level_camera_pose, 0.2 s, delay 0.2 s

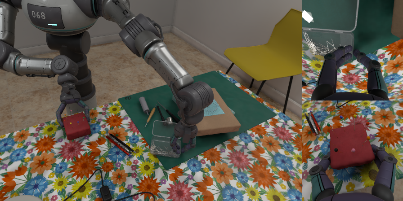R -191 454 427, 28 57 -77, -94 -1 -35, 60, tips 0 -38 96, 8 33 97, -8 34 97. L 111 453 343, -2 100 -4, 99 1 -14, 1, tips 0 6 96, 8 -6 96, -8 -6 97. Camera 471, 5 64 76, 100 -7 0
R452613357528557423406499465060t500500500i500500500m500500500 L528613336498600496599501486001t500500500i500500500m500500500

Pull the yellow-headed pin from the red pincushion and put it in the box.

R452613357528557423406499465044t500506500i500496500m500495500 L528613336498600496599501486014t500507499i500493500m500494500
